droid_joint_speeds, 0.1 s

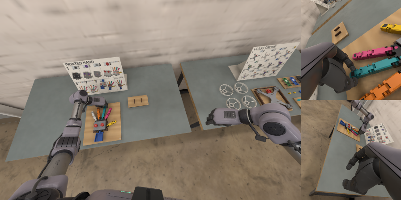R joints -4 76 132 103 -70 -47, 349 -311 298, 0 0 -100, 9 100 0, 13, tips 15 27 124, 22 67 126, 5 44 74, -11 40 66, -27 38 59. L joints 17 32 66 67 -83 -87, 456 428 26, 0 0 -100, -32 95 0, 4, tips 15 -32 124, 22 -59 125, 5 -44 70, -11 -40 62, -27 -38 56. Torso joints 604. Base. Camera 218 6 843, 39 4 -92, 11 -99 0

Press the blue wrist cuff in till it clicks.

[-0.02, 0.04, 0.00, 0.02, 0.04, -0.01, 0.87, 0.000, 0.000, 0.000, 0.000, 0.000, 0.000, 0.000, 0.000, 0.000, 0.000, 0.000, 0.000, 0.000, 0.000, 0.000, -0.01, 0.00, 0.01, 0.00, 0.00, 0.01, 1.00, 0.000, 0.000, 0.000, 0.000, 0.000, 0.000, 0.000, 0.000, -0.015, 0.000, 0.000, -0.015, 0.000, 0.000, 0.000, 0.000, 0.000, 0.000, 0.00]
